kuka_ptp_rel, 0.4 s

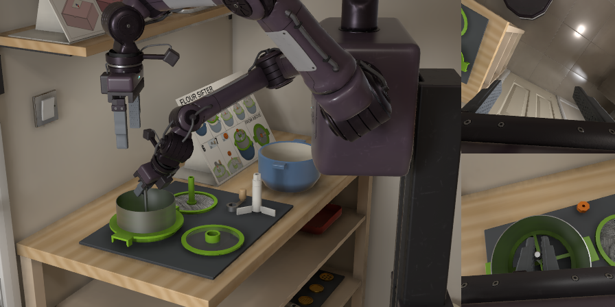R joints 53 57 -78 93 -42 -57 -42, 578 -357 127, 54 -39 -75, -58 -81 0, 10. L joints 145 23 -130 96 -72 47 153, 492 144 465, 0 0 -100, 0 100 0, 110. Torso joints 907. Base. Camera 197 1490 927, 7 -93 -35, -100 -7 0

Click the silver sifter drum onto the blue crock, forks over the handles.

R: PTP_REL {A1 4.43, A2 4.26, A3 9.00, A4 8.76, A5 -22.53, A6 1.53, A7 11.96}
R: GRIP(0.0)
L: PTP_REL {A1 0.06, A2 -0.04, A3 0.01, A4 -0.05, A5 -0.06, A6 0.08, A7 -0.05}
